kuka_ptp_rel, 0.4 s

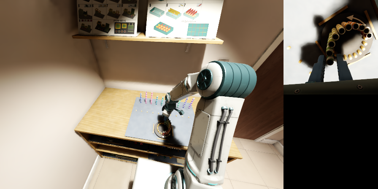R joints 3 25 13 122 -11 33 -47, 473 63 913, 1 0 -100, -91 41 -1, 22. Torso joints 531. Base. Camera 6 167 1550, 73 15 -66, 20 -98 0

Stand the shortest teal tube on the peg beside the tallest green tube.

PTP_REL {A1 0.54, A2 -1.73, A3 0.58, A4 -0.08, A5 0.73, A6 1.75, A7 -0.53}
